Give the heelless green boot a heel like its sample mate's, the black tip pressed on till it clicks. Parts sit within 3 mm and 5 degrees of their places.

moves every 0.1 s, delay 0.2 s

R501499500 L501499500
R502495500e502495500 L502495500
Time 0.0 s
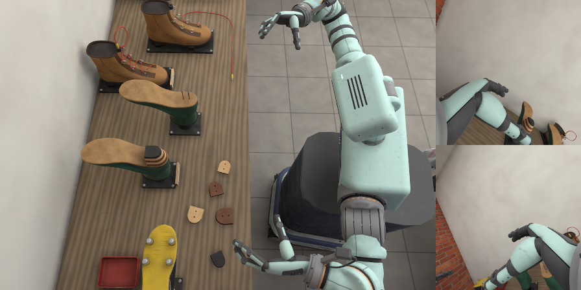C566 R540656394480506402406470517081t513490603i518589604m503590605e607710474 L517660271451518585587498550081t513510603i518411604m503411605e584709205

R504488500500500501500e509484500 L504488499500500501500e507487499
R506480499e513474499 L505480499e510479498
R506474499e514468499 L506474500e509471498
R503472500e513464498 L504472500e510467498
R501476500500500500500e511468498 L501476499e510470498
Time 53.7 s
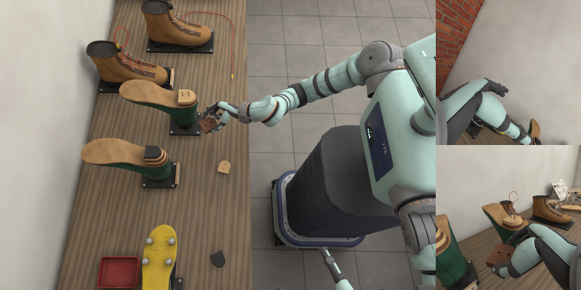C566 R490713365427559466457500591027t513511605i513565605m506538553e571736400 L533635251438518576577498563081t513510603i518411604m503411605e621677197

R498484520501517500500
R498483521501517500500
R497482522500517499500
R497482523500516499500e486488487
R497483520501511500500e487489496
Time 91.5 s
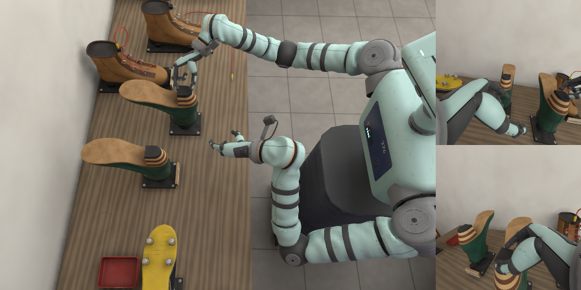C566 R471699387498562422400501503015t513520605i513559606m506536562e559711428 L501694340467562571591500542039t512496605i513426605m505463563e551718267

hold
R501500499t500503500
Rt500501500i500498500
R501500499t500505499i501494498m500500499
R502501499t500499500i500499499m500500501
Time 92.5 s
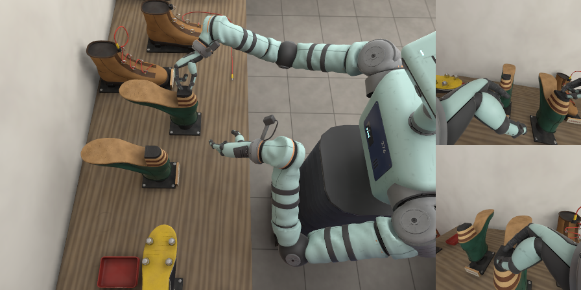C566 R471701387498562422400501503004t514526604i513549604m505536562e559712428 L501694340467562571591500542039t512496605i513426605m505463563e551718267

R501511498t499500500
R501511497t498497501i499499500m500500497
Rt498496501i499500500
Rt497495502i498501501m500501499
Ri499502501m500500501
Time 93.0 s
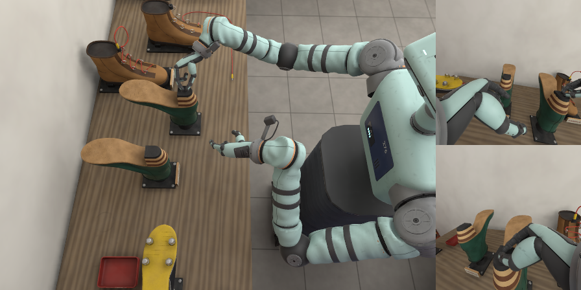C566 R471702387498562421400500503000t516532602i515546604m505536557e559713427 L501694340467562571591500542039t512496605i513426605m505463563e551718266

Rt497494502
R502508498m500500502
R501503498t497493502i498503501m500500502
R501499498m500500502
R502496499m500500502
R502495499
Rt498498500i499505501
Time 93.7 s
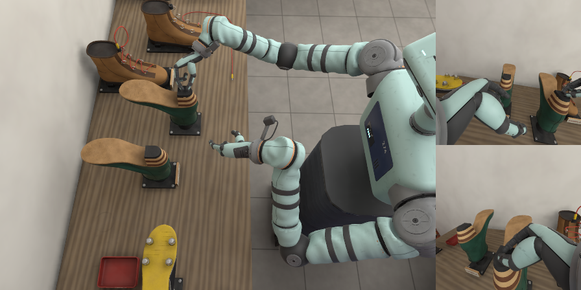C566 R471701387498562422400501503000t515530603i514546604m505536559e559712427 L501695340467562571591500542039t512496605i513426605m505463563e551718266

R502498499t499499500i499505500m500500502
R502502499
R501506498m500500502
R501509498i500502501
R501511497
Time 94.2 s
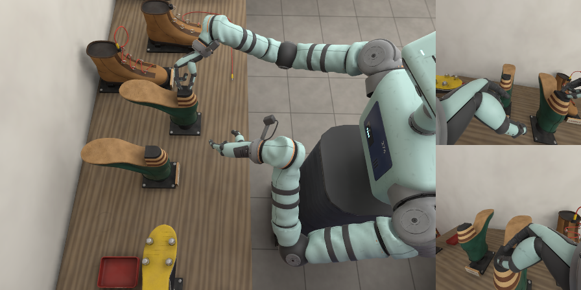C566 R471701387499562422400501503005t513526604i513552605m505537561e559712427 L501694340467562571591500542039t512496605i513426605m505463563e551718267

R500514497
R500514496t497497501
Rt495497501i498502501
hold
Rt494496501
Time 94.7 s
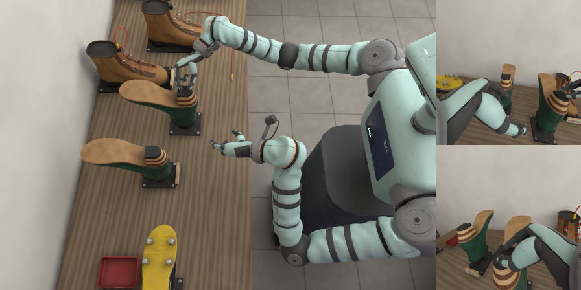C566 R472702387497561421400500503005t516527604i515552605m505537562e560713427 L501694340467562571591500542039t512496605i513426605m505463563e551718266

R500513495t493496501i497502501
R500508496t492489500i496509500
R500500497t492482500i495516500
R500495497t492473499i495525499
R501494498t493473498i495528499
R502495499t500488499i497522497
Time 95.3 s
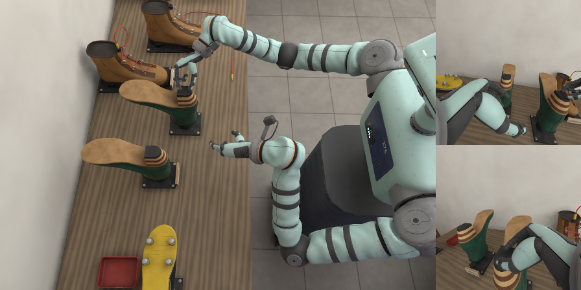C566 R471701387498562422400501503015t512519605i512557605m505537562e559712427 L501695340467562571591500543039t512496605i513426605m505463563e551718266

Rt504501500i501502500
R502496499t505507501i503493501
Ri503490502
hold
hold
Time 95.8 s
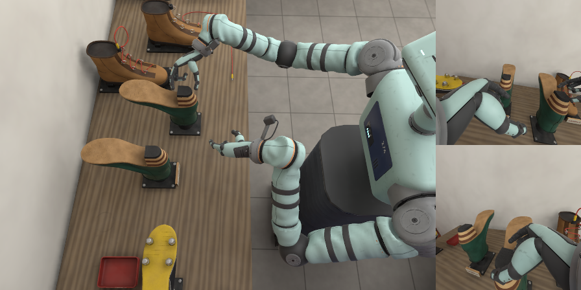C566 R471700387499562422400502503038t512505604i512575605m505537562e559711428 L501694340467562571591500542039t512496605i513426605m505463563e551718267

Rt500501500
R501500499
R501502499
R501505499
R501507499t500504500i500496500
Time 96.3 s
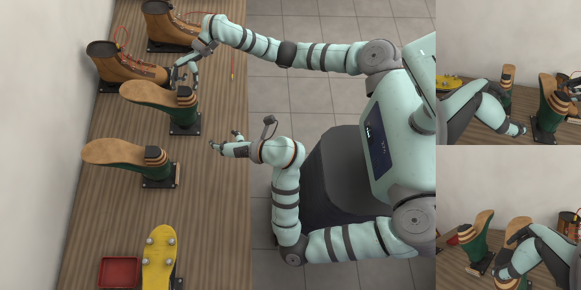C566 R471700387499562422400502503033t512508604i513571606m505537562e559711427 L501694340467562571591500542039t512496605i513426605m505463563e551718267

R502507499t500505500
R502504499i500496500
R501501499t500504500i500500499
Rt500501500i500498500
Rt500505500i500494500m500500498
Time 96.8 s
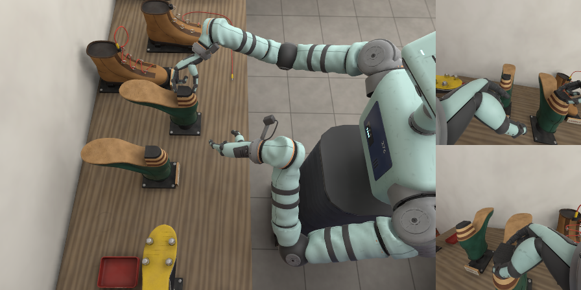C566 R471704387499562422400502503028t513512604i513568606m505537562e560713427 L501694340467562571591500542039t512496605i513426605m505463563e551718267

Rm500500497
hold
R501498499t500506499i501494499m500500497
R501496499m500500497
R502495499
hold
Rm500500498
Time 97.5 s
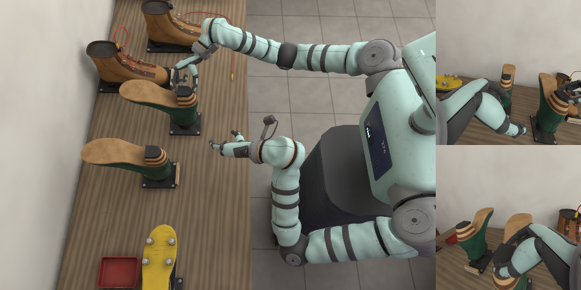C566 R471703387499562422400502503027t512512604i513567605m505537558e559712427 L501694340467562571591500542039t512496605i513426605m505463563e551718267

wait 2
R501498499t500503500i500497500
Rt500499500i500499500m500500501
Rt500499500i500501500
R501497501
R502492507t500499500i500501500
R502486515t500498500i500502500
